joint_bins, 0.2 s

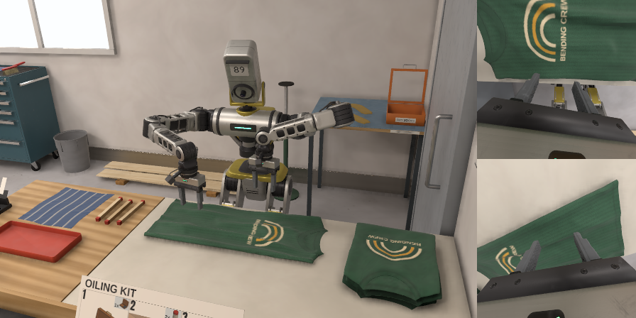R joints 101 19 -99 76 -78 88 -113, 510 -75 960, -1 0 -100, -19 -98 0, 65. L joints 126 44 -117 134 -75 72 70, 313 148 960, 5 0 -100, -19 -98 -1, 65. Torso joints 370. Base. Camera 1726 554 1729, -86 -31 -40, -32 95 -4

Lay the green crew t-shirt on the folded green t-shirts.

124 111 130 113 130 130 124 152 122 108 133 125 128 121 151 150 128 128 128 128
